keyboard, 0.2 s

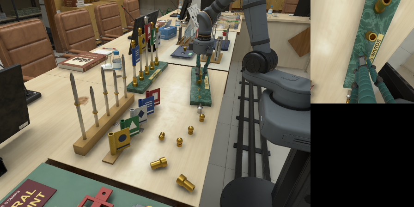R 240 471 1064, 1 100 1, 63 -1 77, 27. Base. Camera 535, 0 52 86, 100 0 0

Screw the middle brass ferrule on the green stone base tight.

> q24 x1
